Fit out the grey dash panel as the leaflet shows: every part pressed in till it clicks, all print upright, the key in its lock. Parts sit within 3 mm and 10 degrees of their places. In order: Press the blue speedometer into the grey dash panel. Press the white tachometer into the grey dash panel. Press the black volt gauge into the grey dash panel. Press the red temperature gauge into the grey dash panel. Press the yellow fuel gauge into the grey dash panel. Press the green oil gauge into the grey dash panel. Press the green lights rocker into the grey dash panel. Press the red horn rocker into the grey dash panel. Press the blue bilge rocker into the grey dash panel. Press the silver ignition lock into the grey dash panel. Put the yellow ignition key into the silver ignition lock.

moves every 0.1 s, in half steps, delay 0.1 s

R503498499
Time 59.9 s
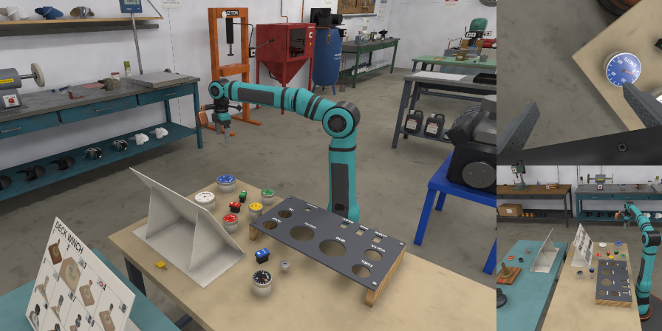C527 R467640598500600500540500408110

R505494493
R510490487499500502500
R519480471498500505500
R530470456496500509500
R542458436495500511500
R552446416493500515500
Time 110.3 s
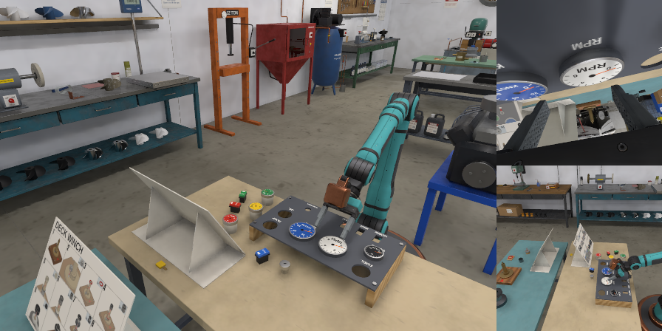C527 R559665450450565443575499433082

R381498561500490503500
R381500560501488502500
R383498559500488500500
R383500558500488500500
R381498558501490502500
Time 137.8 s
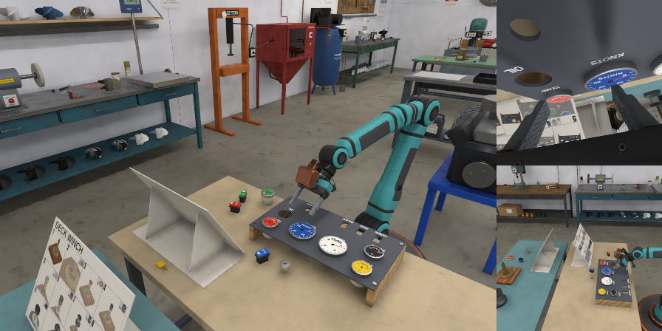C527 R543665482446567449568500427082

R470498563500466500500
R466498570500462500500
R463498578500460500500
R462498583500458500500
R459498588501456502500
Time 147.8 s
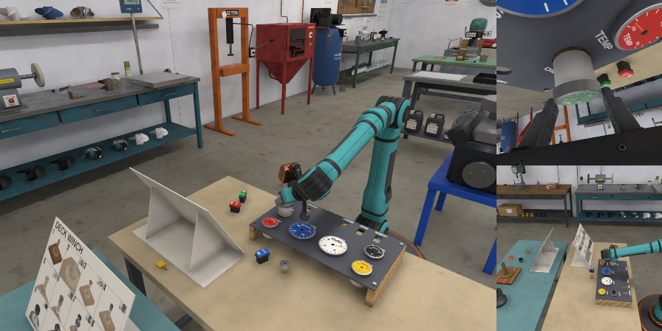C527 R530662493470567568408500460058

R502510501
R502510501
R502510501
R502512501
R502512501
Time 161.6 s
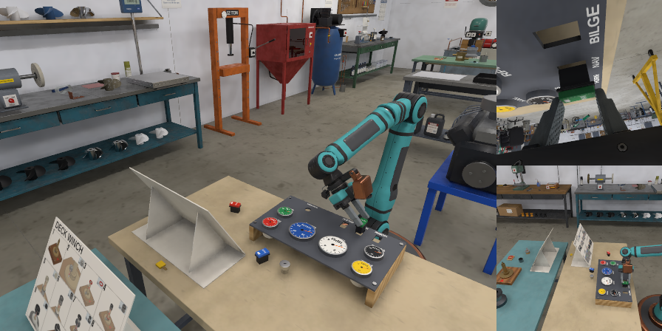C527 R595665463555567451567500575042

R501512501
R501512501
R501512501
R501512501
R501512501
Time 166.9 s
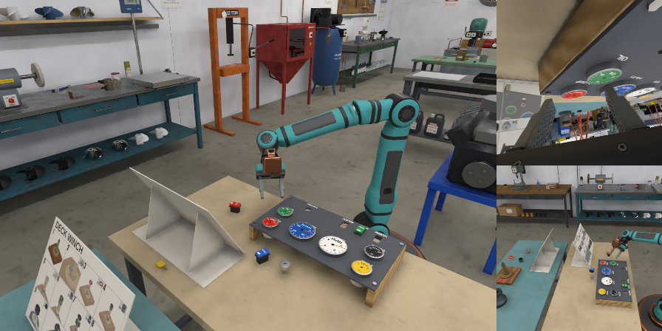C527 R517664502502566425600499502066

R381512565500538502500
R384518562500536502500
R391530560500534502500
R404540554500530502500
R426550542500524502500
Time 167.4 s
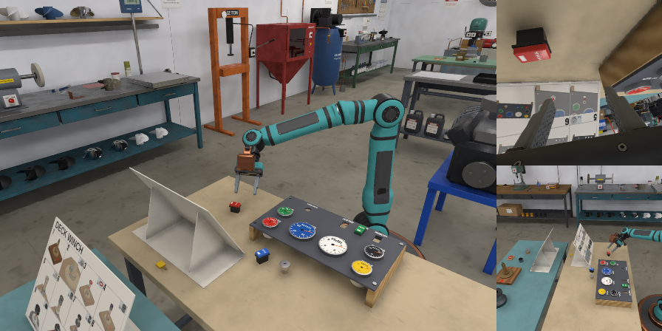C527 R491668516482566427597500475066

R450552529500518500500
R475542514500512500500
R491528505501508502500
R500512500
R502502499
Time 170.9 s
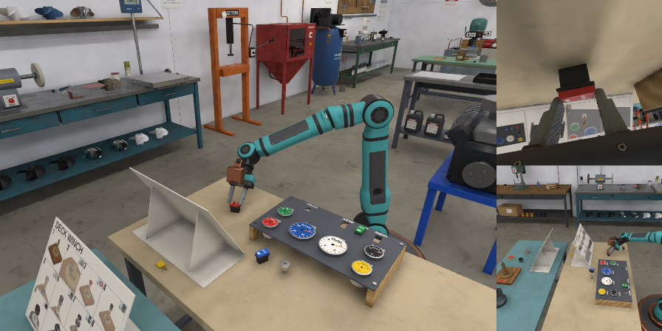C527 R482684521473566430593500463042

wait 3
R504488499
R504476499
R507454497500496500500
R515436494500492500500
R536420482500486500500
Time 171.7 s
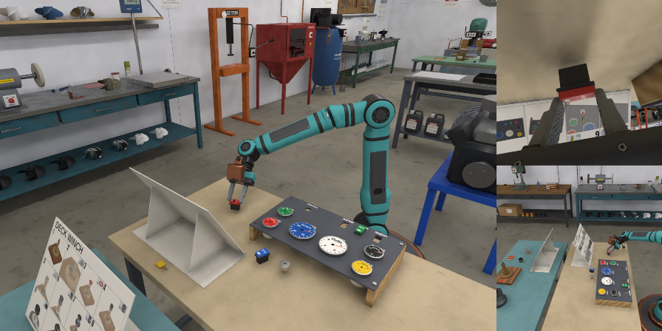C527 R483679520474566430593500464042

R557412468500482500500
R582416455500476500500
R596428447500474500500
R606444442498472501500
R613456439498470500500
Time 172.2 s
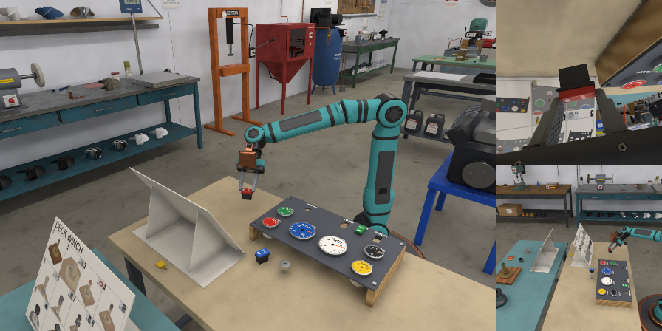C527 R498662512485567427598500480042

R616468437498468500500
R618474435500466498500
R620480435500466498500
R619484435500464498500
R621488435500464498500
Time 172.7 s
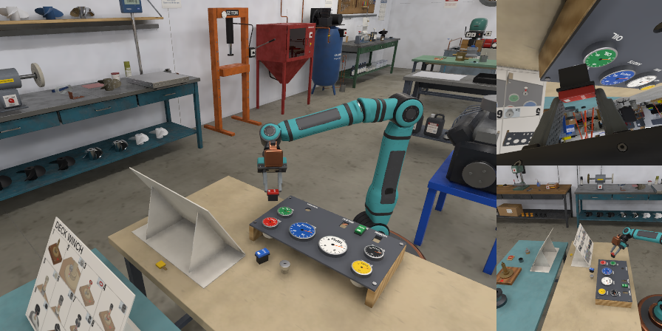C527 R523656498503567425600500504042

R620490435498464500500
R622494436498464500500
R622496438498464500500
R621498438500464498500
R620498439501464498500
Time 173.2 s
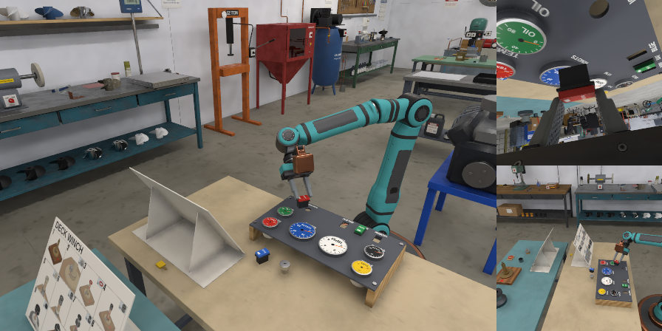C527 R550654483522567429595500530042

R619498438499464497500
R618498438498464499500
R619500437498466499500
R618500439498468499500
R618500439498470499500
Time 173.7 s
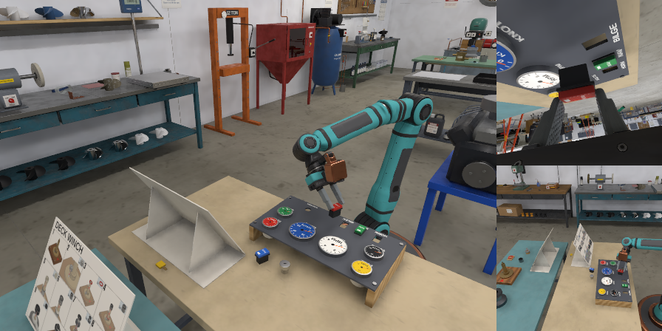C527 R576655469541567438584500555042

R618504440498472499500
R615512441498474499500
R608520444500476497500
R585532455500480497500
R562542468499484499500
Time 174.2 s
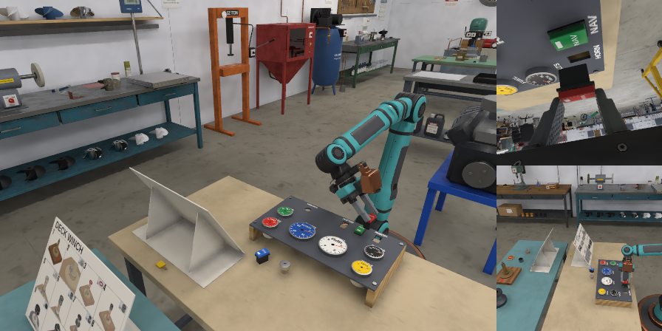C527 R601657456553567447571500571042

R534542483
R516532493
R503518500
hold
hold
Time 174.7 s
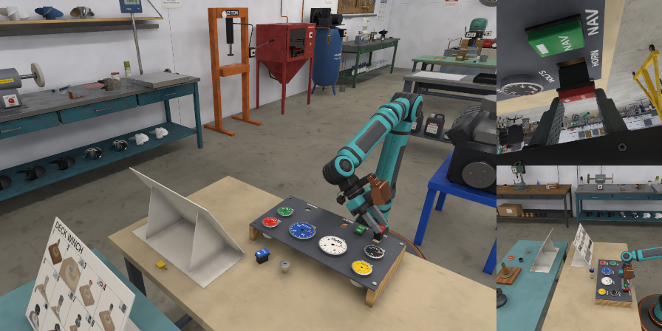C527 R607665453556566450567500574042

hold
hold
hold
hold
R500500503
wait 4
R500498500500498500500
R500502500
R500506500501498501500
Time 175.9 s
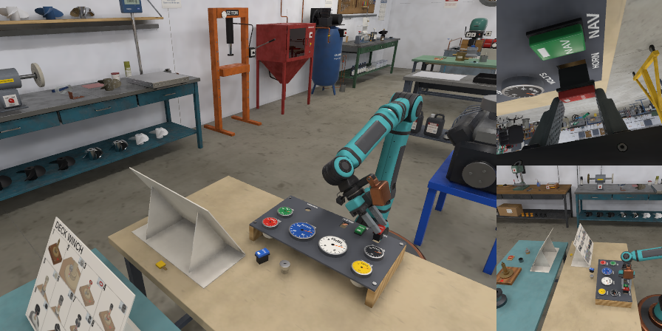C527 R606665453556566450567500574042

R501510501
R501510501
R501510501
R501510501
R501512501
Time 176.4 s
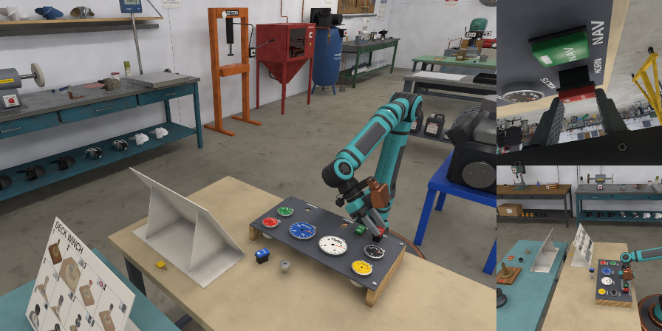C527 R606667453556567451566500575042

R501512501
R501512501
R501512501
R501512501
R501512501
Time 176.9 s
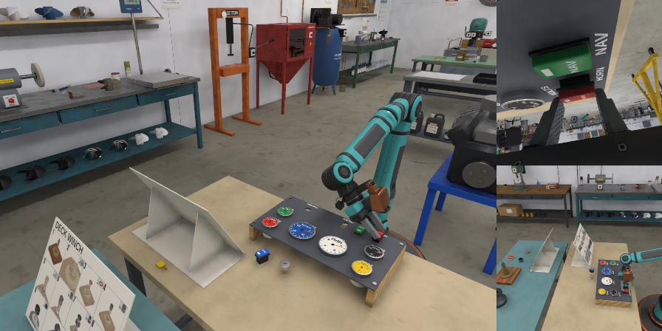C527 R606670453556567451566500575042

R500512503
R500512503
R501512501
R501516501
R501520501
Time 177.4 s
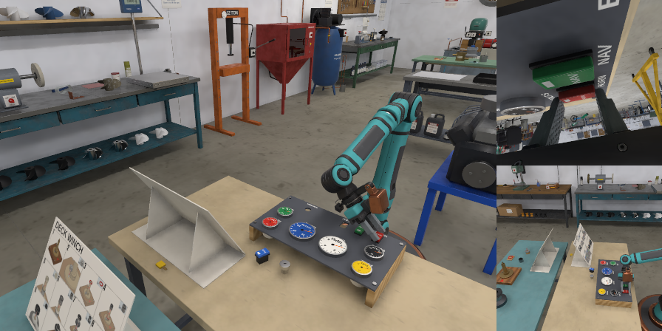C527 R606672453556566450566500575042

R501498501
hold
R501498501501500501500
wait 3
R501496501
hold
hold
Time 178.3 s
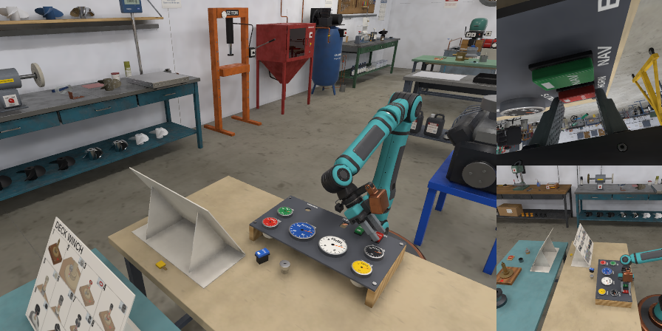C527 R606673453556566450566500575042

R501496501501500499510
hold
hold
hold
R501492501
R501484501
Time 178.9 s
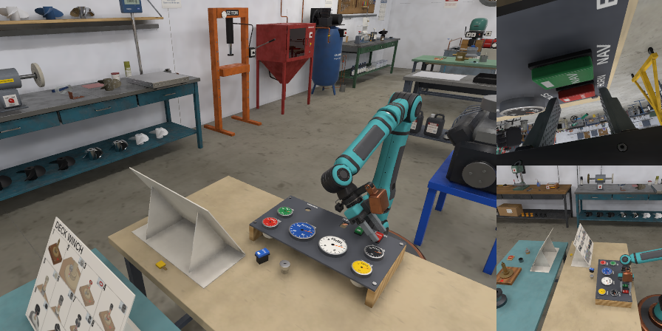C527 R606672453557566451566499575052

R490472501500504503500
R470462497500512503500
R441460494503526503497
R407468491506540503500
R383480488509554506500
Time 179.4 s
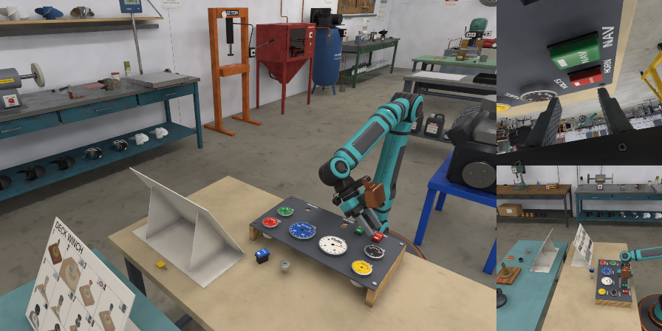C527 R599666452551568446573499568049

R369490487509562508500
R368496488510568507497
R371500491510570506500
R374500493511570505500
R378500493511570506500
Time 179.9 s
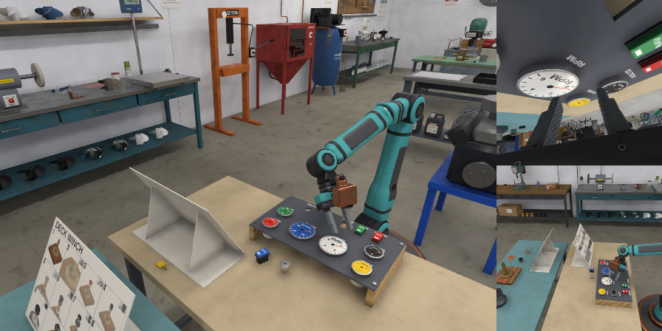C527 R571664449519574435596498526046

R378500494511570505500
R382500495512570503500
R380500498512570500500
R381502498512570499500
R379506499510570498500
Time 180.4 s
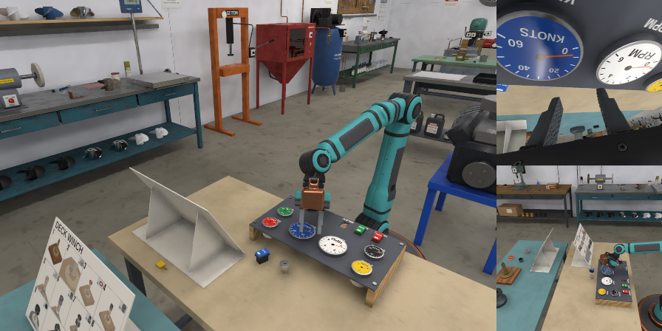C527 R544665448485580442597499474046

R379510498510570499500
R379518500510570498500
R379528499510566497500
R393540500508560494500
R416552500506548495500
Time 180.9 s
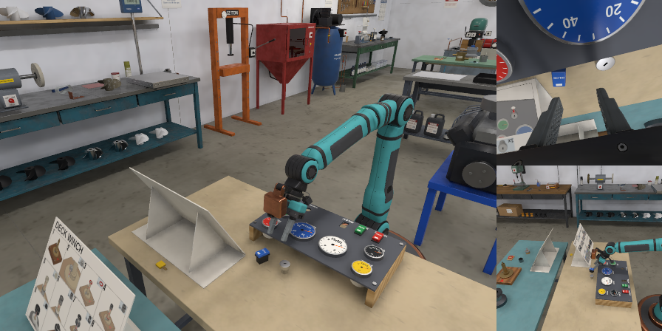C527 R517669448463585462571499429046

R446550502504536498500
R473540502503522500500
R492526501502512501500
hold
hold
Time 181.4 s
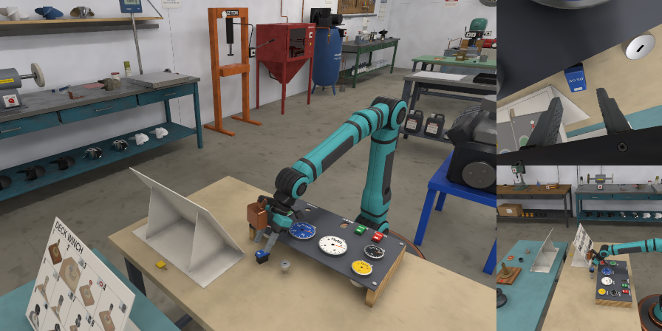C527 R507678448458586473554500416046

hold
R502500501500502500500
R502504501500504500500
R502512501500506500500
R502518501
R502520501
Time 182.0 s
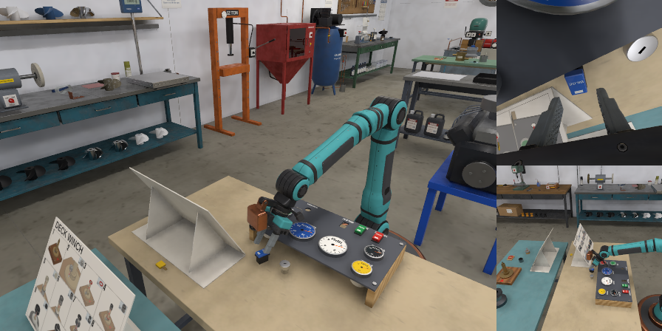C527 R507680448457586474552500415046

R500520500
R500514500
R500510500
hold
hold
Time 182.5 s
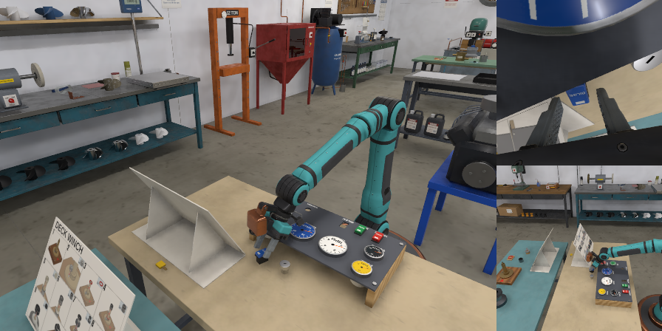C527 R507684448457586474551500414046

hold
R503498502500502500460
R502498501500502500460
R502498501500500500460
R502498501500500500477
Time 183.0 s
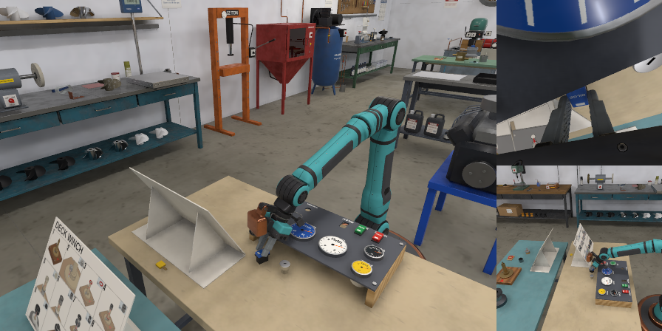C527 R507684448456586474551500414023

hold
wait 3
R502490501
R502478501
R502456501500498500500
R505436503500496500500
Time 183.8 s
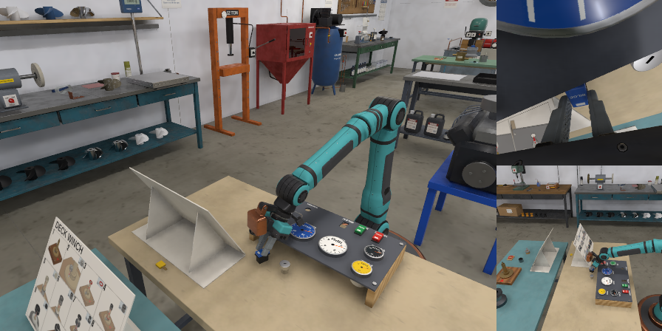C527 R507683448457586475551500414023

R513412505500494500500
R525398508500494500500
R546394514500492500500
R567404521500490500500
R589428531500488500500
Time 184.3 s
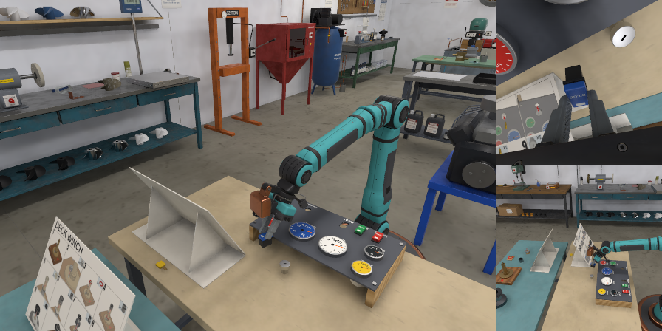C527 R511665449458587473554500416023

R605454536500488500500
R615478541500488500500
R620490539500486500500
R619496541500486500500
R620498541498486499500
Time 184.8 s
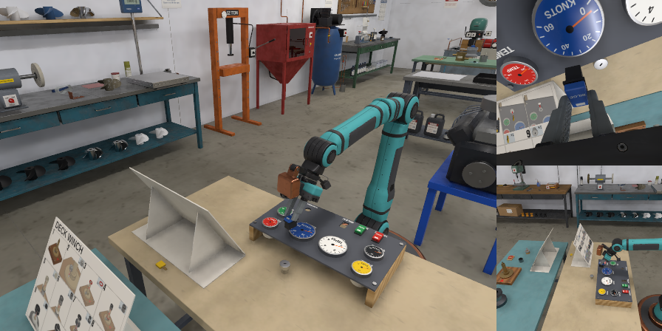C527 R534655457460586469562500421023

R621498542498488499500
R621498543500488497500
R620498542501488499500
R619500542501488499500
R616508541500488500500
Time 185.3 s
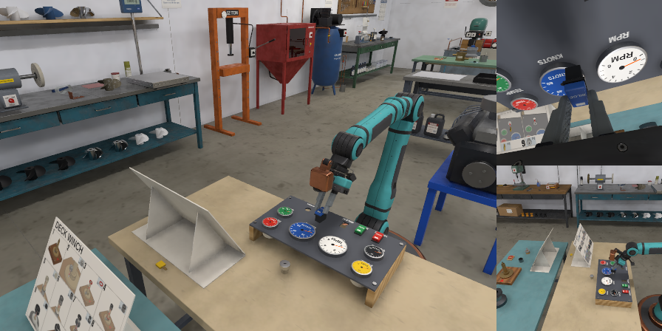C527 R560655466463586465569500428023

R606516538500490500500
R579534526499492499500
R549548517
R521548508500496497500
R508536503
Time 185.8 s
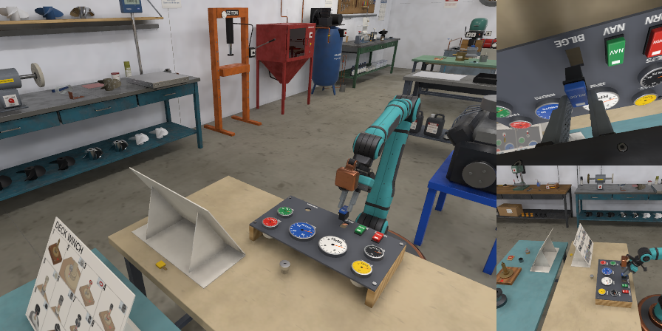C527 R581661473466586462574500433023

hold
R500506500
R500500500
hold
hold
hold
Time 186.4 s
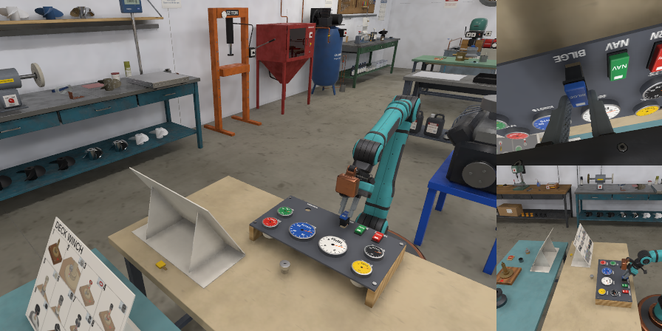C527 R582666473467586462575500433023

R500500500
R500504500501500501500
R500508500
R500510500
R500512500
R501512501
R501512501
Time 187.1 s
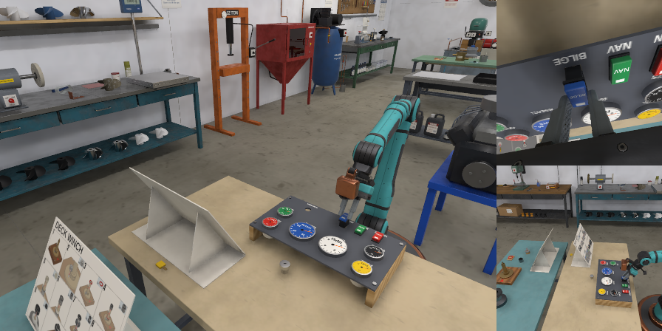C527 R581668473466586463575501433023

R501510501
R501512501
R501512501
R501512501
R500512500
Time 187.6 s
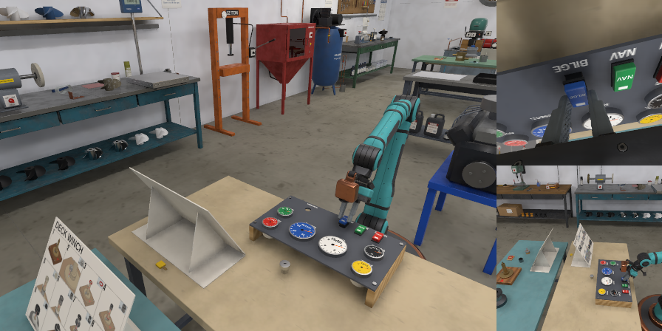C527 R582671473466586463575501433023

R500512500
R500512500
R501512501
R501514501
R501518501
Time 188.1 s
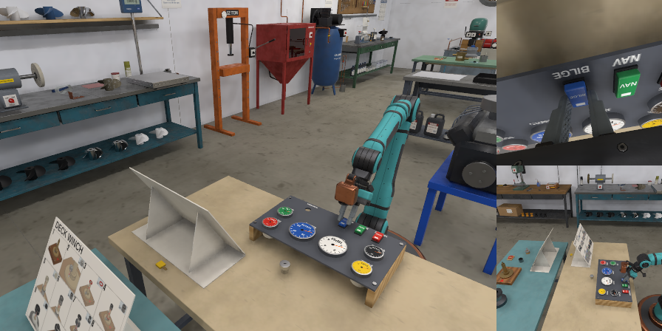C527 R581673473466586462575501433023

R501522501
R500526500
R500498500501500499500
hold
hold
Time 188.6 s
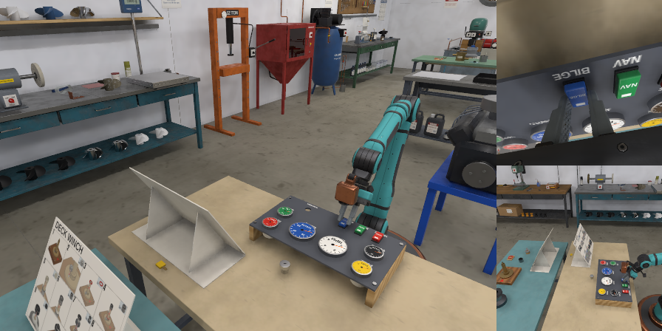C527 R581673473465586462575500433023

hold
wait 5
R500496500500500500510
hold
hold
hold
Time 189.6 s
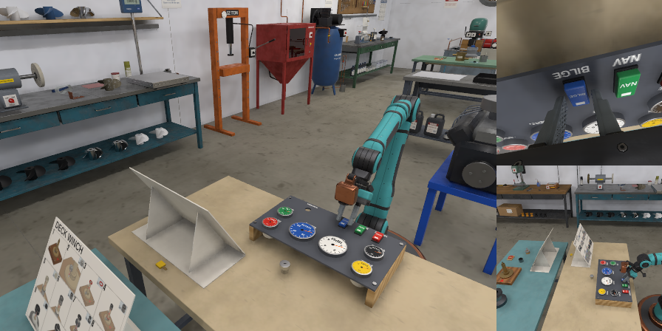C527 R581673473466586462575500433033

R501494501
R501484501
R493472495500502500500
R477460483500504500500
R449460465500506500512
R422470447501510499500
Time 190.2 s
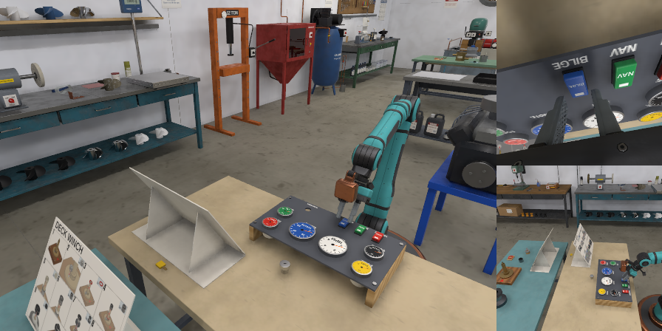C527 R580669472466586462574500433033

R400482434500514500515
R391490427500518500500
R389494427500520500500
R390500427500520500500
R388506428499520502500
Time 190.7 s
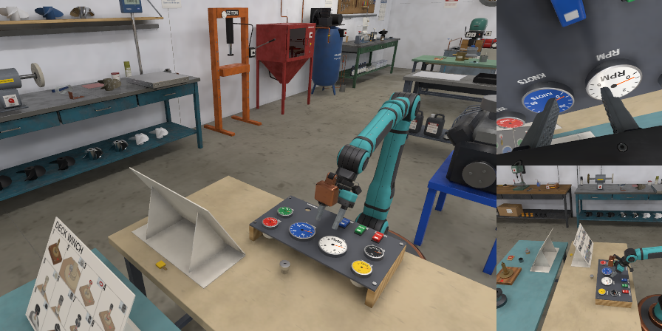C527 R559665458463587467566500425056

R390510429499520502500
R393520429499520502500
R396532432499518502500
R411546442499516502500
R433554457499512502500
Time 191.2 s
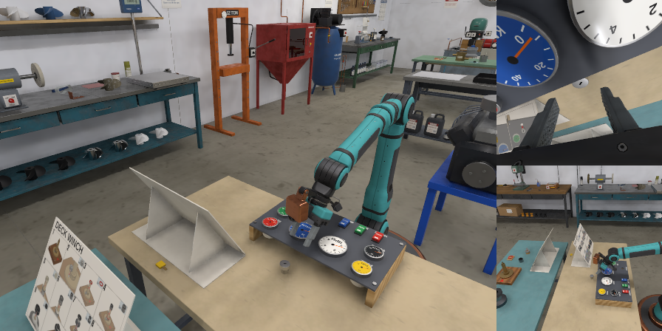C527 R534669441458587473554500416056

R460552473499508502500
R480540486499506502500
R493526496
hold
hold
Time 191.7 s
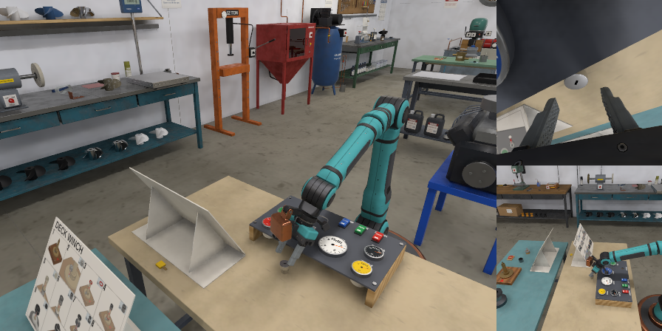C527 R525679435456586476548500412056

R502500501
hold
hold
R502500501
R502504501
R502512501
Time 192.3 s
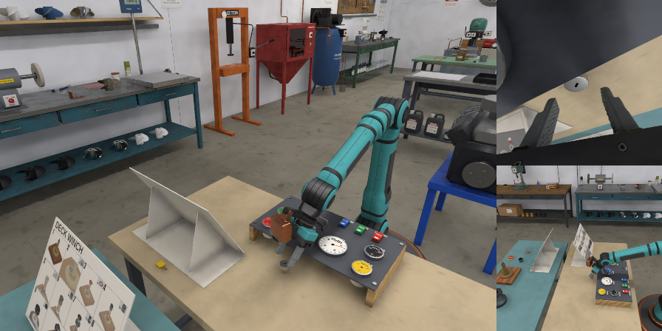C527 R525680435456586476548500412056

R502518501500498500500
R501522503
R499520502
R500516500
R502510501
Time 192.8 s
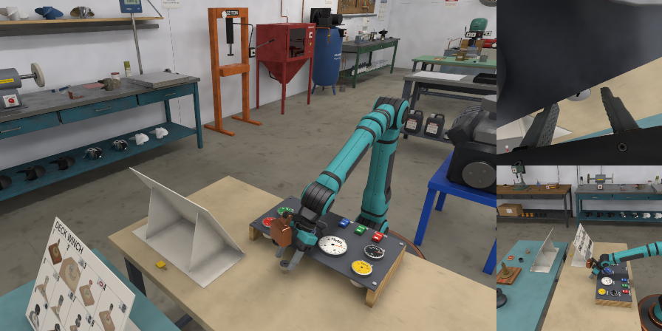C527 R524684435456586475549500413056

hold
hold
R502498501
R502498501500500500460
R502498501500500500460
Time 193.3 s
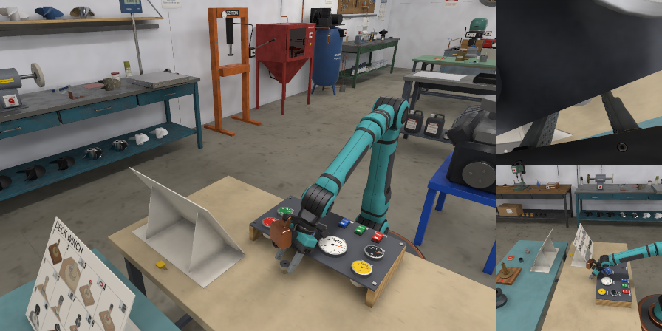C527 R525686435456586475549500413056

R502498501500500500460
R500498500500500500467
hold
hold
hold
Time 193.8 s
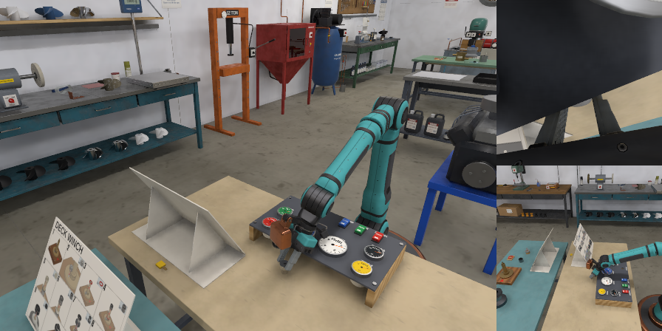C527 R525686435456587475549500413033

hold
R501488503
R501476503
R503454504500496500500
R504434505500492500500
R507410511500484500500
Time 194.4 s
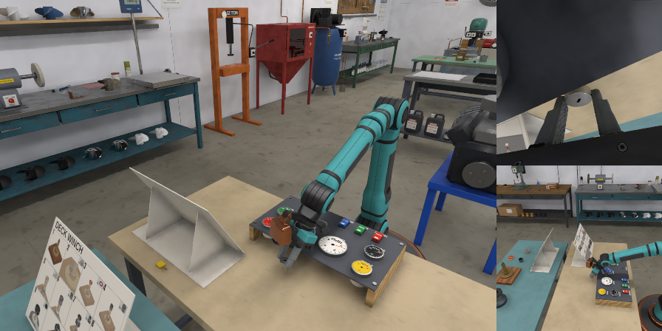C527 R525681435457587475550500413033

R515396522500476500500
R524394545500470500500
R532406567500466500500
R543432590500464500500
R549460604500462500500
